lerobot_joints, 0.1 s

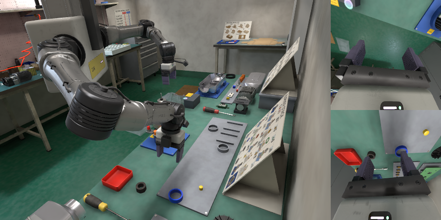R joints 77 58 -110 115 72 -74 -4, 393 -306 124, -11 -10 -99, 91 -41 -6, 67. L joints 90 58 -108 126 79 -76 48, 400 250 232, 0 0 -100, -38 -92 0, 94. Torso joints 451. Base. Camera 430 -943 637, -5 89 -45, 100 2 -8
{"right_j1.pos": 76.9, "right_j2.pos": 58.0, "right_j3.pos": -109.9, "right_j4.pos": 115.5, "right_j5.pos": 72.2, "right_j6.pos": -73.7, "right_j7.pos": -3.8, "right_grip.pos": 71, "left_j1.pos": 90.3, "left_j2.pos": 57.6, "left_j3.pos": -108.3, "left_j4.pos": 126.5, "left_j5.pos": 79.3, "left_j6.pos": -75.7, "left_j7.pos": 47.6, "left_grip.pos": 100, "t1.pos": 450.7, "forward.pos": 0.0, "left.pos": 0.0, "turn_left.pos": 0.0}

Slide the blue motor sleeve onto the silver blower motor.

{"right_j1.pos": 76.1, "right_j2.pos": 55.0, "right_j3.pos": -113.5, "right_j4.pos": 107.6, "right_j5.pos": 70.4, "right_j6.pos": -82.0, "right_j7.pos": -3.8, "right_grip.pos": 71, "left_j1.pos": 90.3, "left_j2.pos": 57.6, "left_j3.pos": -108.3, "left_j4.pos": 126.5, "left_j5.pos": 79.3, "left_j6.pos": -75.7, "left_j7.pos": 47.6, "left_grip.pos": 100, "t1.pos": 450.7, "forward.pos": 0.0, "left.pos": 0.0, "turn_left.pos": 0.0}
